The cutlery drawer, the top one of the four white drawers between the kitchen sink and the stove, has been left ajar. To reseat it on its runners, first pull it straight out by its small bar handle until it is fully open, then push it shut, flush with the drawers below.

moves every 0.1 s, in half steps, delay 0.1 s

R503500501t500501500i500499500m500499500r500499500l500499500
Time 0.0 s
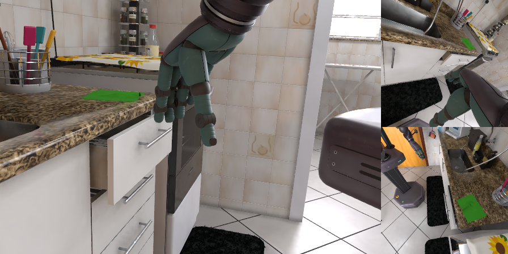C514 R497524352500600500450500587096t515488623i521606624m504606625r487607622l472604602e567405346

R503502509502498499500t500512501i500488501m500488500r500488500l500491505
R505506524506496500500t500511501i500487501l500492504
R505512554516492498500t500515501i500487501m500488500r500489500
R506522587525488497500t500513500i500488500m500488500r500489500l501490504
R507528612531484497500t500513500i500489500m500488500r500488500l500487502
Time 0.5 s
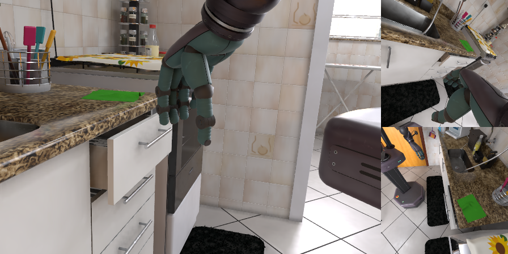C514 R497526358501600506448496585075t515502624i521591626m504593625r488594622l472594608e566405347

R508532625532482499500t500512500i500490500m500488500r500488500l500487501
R506532628533482503500t500512500i500489500m500488500r500488500l500490500
R507534629529480504500t500510500i500488500m500488500r500488500l500491499
R505534628528480507500t500508500i500494500m500495500r500493500l500496500
R505534628525478510500t500502500i500495500m500495500r500495500l500496500
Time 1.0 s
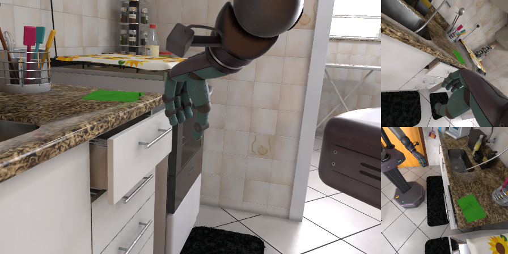C514 R498533386499596528437477574038t515520624i521573626m504574625r488574622l473575609e555408351

R503534629522478513500t500503500m500497500r500497500l500498500
R501536630520476514500t500502499i500496499
R499536630516476515500t501511498i500494499m500496499
R499536630515474518500t500501500i500501500m500499500
R497534631512474521500
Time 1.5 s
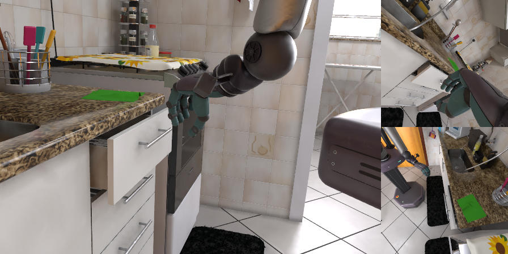C514 R497540414485590541428461558025t515528623i521567625m504569625r488571622l473573609e542417368

R497534631510474522500i500503500
R495534632506472523500i500501500m500501500
R496534634505472524500t500499500
R494534634503470526500
R492534635502470529500
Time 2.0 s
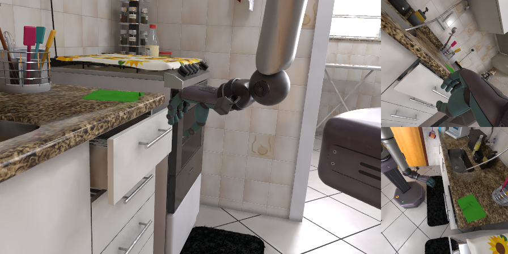C514 R495548443462583541426447540031t515524624i521570625m504570625r488570622l473573609e542432395

R490536634500468530500
R490536634498468530500
R489532628498468529500
R490528617495470527500
R489522591496476523500
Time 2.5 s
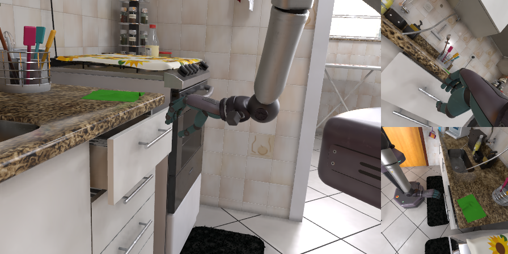C514 R492556471438573528431432523031t515524624i521570625m504570625r488570622l473573609e550454417

R491516563497482516500
R496508536499490509500
hold
hold
hold
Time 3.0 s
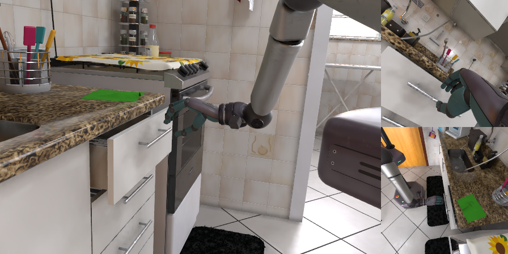C514 R490559482429567519435426518031t515524624i521570625m504570625r488570622l473573609e554470425

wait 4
R501496497
hold
hold
hold
R488512509
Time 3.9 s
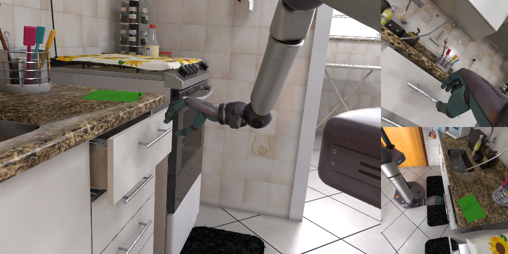C514 R490558482429567520435426518031t515524624i521570625m504570625r488570622l473573609e554469425

R476528515
R462542518
R457544516t500501500r500499500l500499500
R459538511t500505499i500497499m500499499
R464532507501502502500t500501500i500499500m500499500
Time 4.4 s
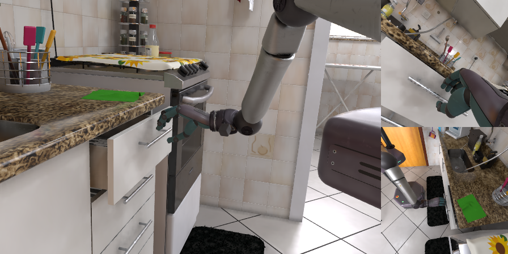C514 R484565485429567519435426518031t515524624i521570625m504570625r488570622l472572609e552477426

R476522505t500504500i500498500m500499500
R484514504i500497501m500496501r500495500l500495500
R491508503t500510500i500489500m500488500r500488500l500488500
Rt500505500i500493500m500494500r500494500l500493500
R497502499t501511497i500494498m500498498r500495500l500495500
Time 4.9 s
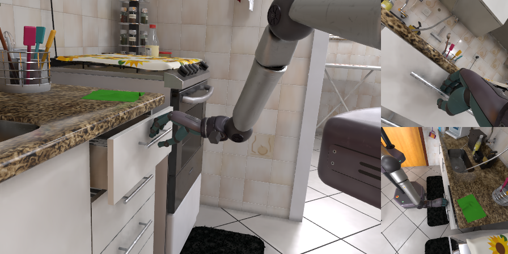C514 R479570486428567520436426518016t515532624i521562626m504562626r487562622l472564609e550484426

Rt500502500i500496500m500496500r500497500l500497500
Rt500501500m500496500r500496500
Rt499499502m500497501
Rt500504499i500497499m500499499
Rt500502500i500495500m500496500r500495500l500495500
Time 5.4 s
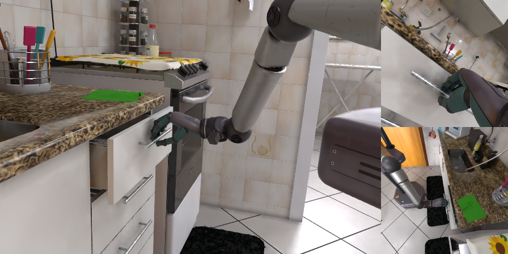C514 R478570486428567520436426518007t515536624i521557626m504558625r488558622l472560609e549485426

Rt500504500i500495500r500494500
Rt500502501m500496501l500495500
Rt500498500i500500499m500495500r500500499l501500500
Rt501507497i500495498m500499499r500497499l501498500
Rt502518492i499489496m500497497r501496498
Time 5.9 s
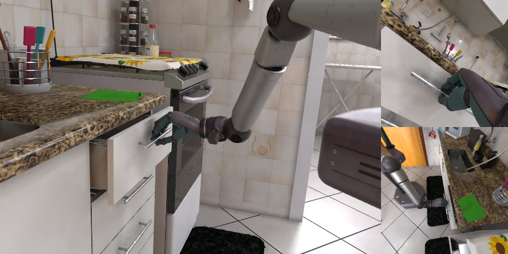C514 R478570486428567520436426518000t515537624i521553625m504552625r487554622l472557610e549485426

Rt503528487i498484493m500495496r501495498l501497499
Rt503527487i498483492r501494498l501496499
R506498498r501495498
R514496497m501497499
R527496492i499485493
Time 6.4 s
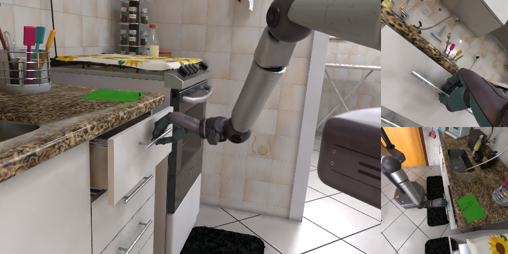C514 R478570486429567521436426518000t515541623i522551625m504550623r488552622l472556610e549485426

R544496486r500496498l501495499
R563496481
R585496477498500501500
R601496473i503483493l503494498
R615496471
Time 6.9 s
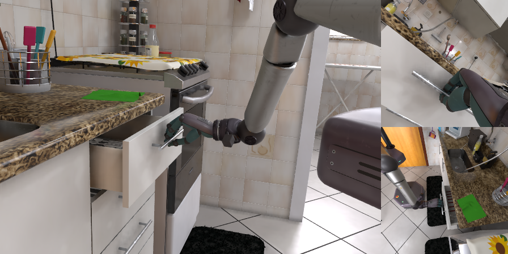C514 R489570483429567521435426517000t514541623i517551625m505550623r487552622l471556610e553482427

R622496468
R628496466
R628496466
R628496466
R627496464
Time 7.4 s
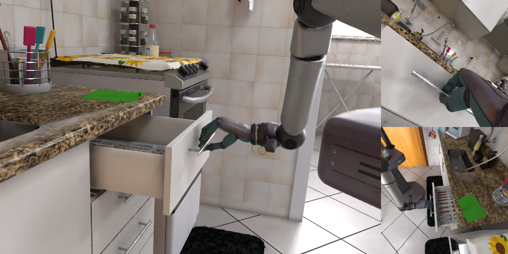C514 R515570476429567520435426517000t514541623i518551625m505550623r487552622l471556610e563477429

R627496464
R625496464
R616496468i501483492m500499499
R604496470
R588496474
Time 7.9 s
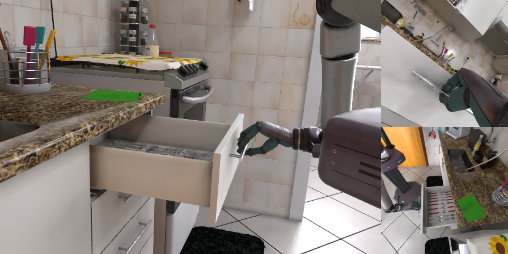C514 R540570469429567520435426517000t515541623i521551625m505550623r487552622l472556610e575475431

R572498476i497487494
R556498479
R543496484
R532496488t504526488i498486493m500499500
R522496490
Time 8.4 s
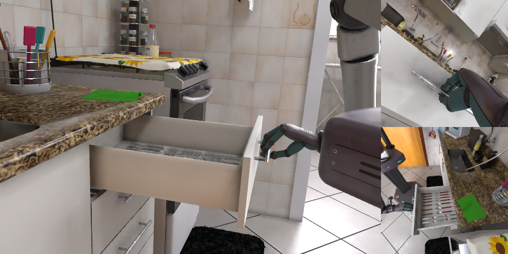C514 R554570466428567520435426517000t515541623i522551625m505550623r487551621l472555610e583476431

R516496492
R514498491i493489495
hold
Ri494486493
Rt505524489i496483492l504493498
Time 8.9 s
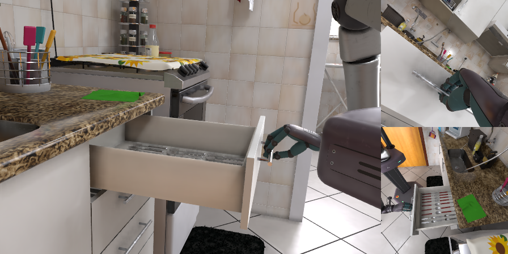C514 R556570465428567520435426517000t514542623i522552625m504551624r487553622l471557610e584477431

hold
Rt503526487i492486493m500496497l501496499
R510496492t502520491i493487494m500497498r501497499l500497499
R500496496t501507498i499496499m500499500r500499499l500499500
R488496502499502503500t502498500i505500500m500501500r500501500l502500500e487502500
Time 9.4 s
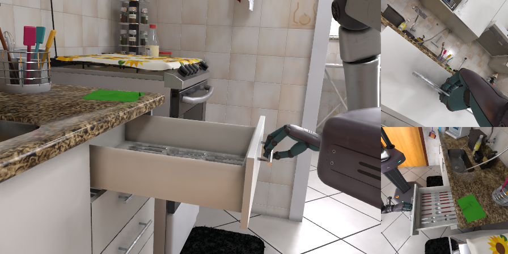C514 R556570465428567520435426517000t514542623i522552625m504551624r487553622l471558610e584477431

R465496509500502504500t502496500i504502500m500503500r500503500l502502500
R440498516501500508500t501496500i503505500m500505500r500504500
R413500524502500510500i503504500r500504500l500504499
R391500529503500509500t500499500i501506500m500508502r500505500l500505499
R375500531504500511500i501507500m500509503
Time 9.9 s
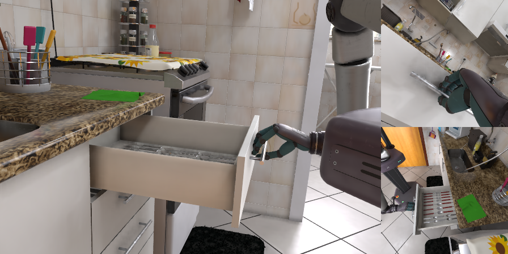C514 R546570468426563521439423518002t516536624i527554625m505551622r487557622l473560610e581478431

R369500533504500511500t500501500m500510503
R366500535503500514500t500501500i500506501m500509503
R368500534505500513500m500508503
R368500534505500513500m500507503
R368500534505500513500i500503501
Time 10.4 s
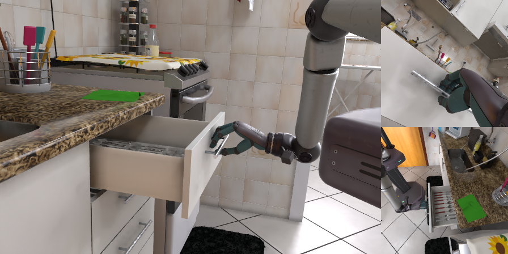C514 R518571475420556522446417515008t516536624i527560625m505558624r487561622l473564609e571483431

R368500534505500513500
R368500534505502513500
R368500534504502511500m499503501
R372500534502502512500i501502502m499502501
R381500531502500512500
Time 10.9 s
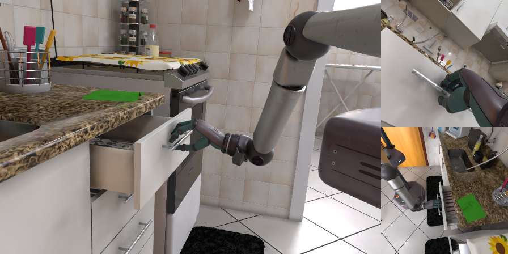C514 R490571483415548524454412513009t516536624i526560625m504560625r487561622l473564609e560494429

R395500528504500511500m500501500
R412500522503502509500m500498499
R428500518m501497499
R443500514501502504500i502503500
R455498512m500498499
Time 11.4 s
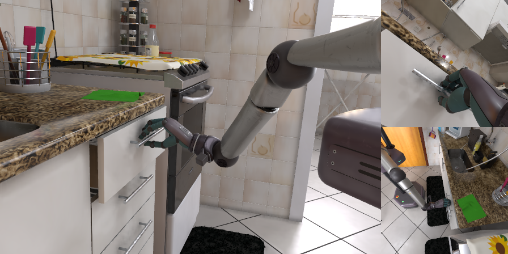C514 R469571489412541524460409511008t516536624i526559626m504559625r487561622l473564609e551508425

R467498508
R474498505
R482498502t500499500i498500500l500499500
R486500503i496498500m500501501
R490498502t500498501i495498500
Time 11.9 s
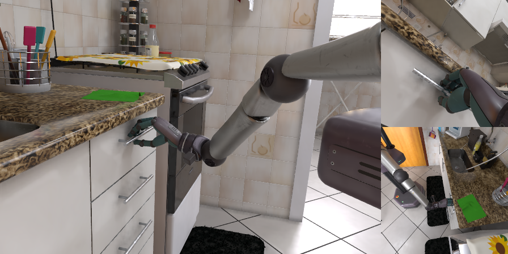C514 R462571491412541525461409511009t516536624i527561626m504558624r487561622l473564609e548515422

R492498501l500499500
R494500500
Ri498503501m500501500
Ri498505501
Rm500502501
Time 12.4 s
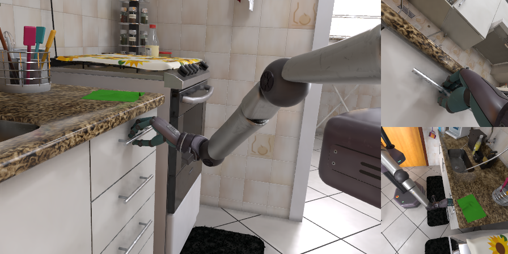C514 R461571491412540525461408511008t515534625i521556625m504558624r487561622l473562609e548517421

R497498499i500506501
Ri500507502
Rm500503501
Ri501507503m500503502
R501496497i501508503
R508496497
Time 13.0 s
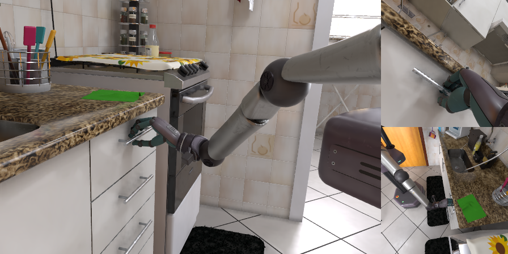C514 R461571491412540525461409511009t515534625i521557625m504558625r487561622l473562609e548517421

R515496494i501509502m499503501
R524496491t500495499i501513501m499507500r500504499l500505500
R536494487t500483500i501520499m500512499r501512499l500516500
R548490486t500480500i500518498m500517499r500518500l499517500
R568482481i499510499l500513500
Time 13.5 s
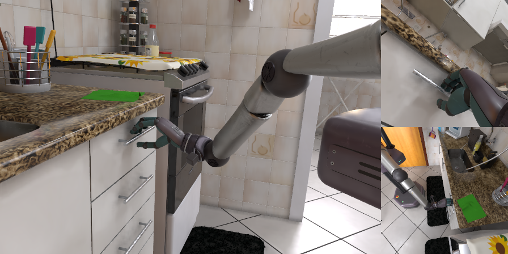C514 R465571490412541525461409511032t515525624i522575626m504569625r488568621l473572610e549513423

R585476477m500509500r500510500l500507499
R602472471r500504500
R610470468i500499500l500502500
R606470470
R593472474
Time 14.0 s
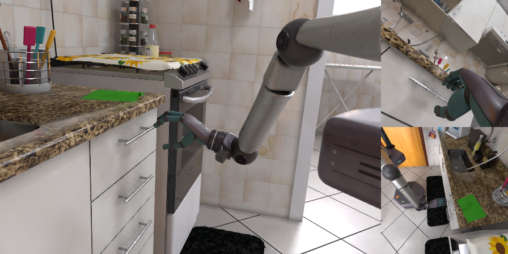C514 R485566485412541525461409511052t515514624i521581625m504580625r487581622l472583609e556497428

R570480481
R546486485
R525492493
hold
hold
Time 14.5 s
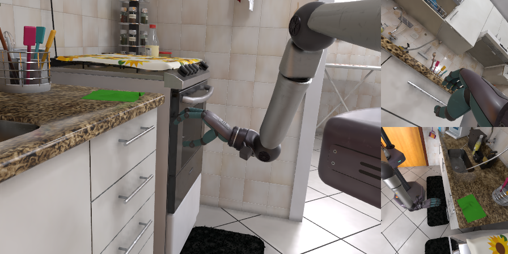C514 R497562481412541525461409511052t515513624i521580625m504580625r487581622l472583609e562489430

hold
hold
hold
hold
hold
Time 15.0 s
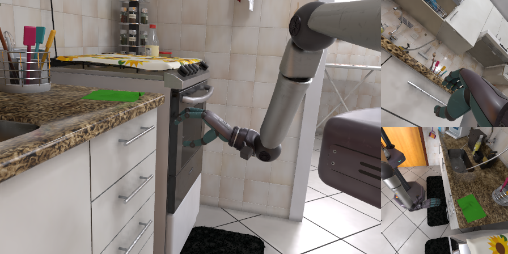C514 R497562481412541525461409511052t515513624i521580625m504580625r487581622l472583609e563489430

hold
hold
hold
hold
hold
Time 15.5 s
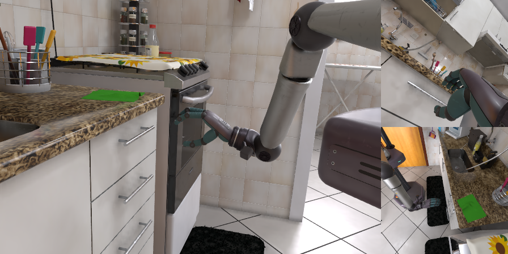C514 R497562481412541525461409511052t515513624i521580625m504580625r487581622l472583609e563489430

done
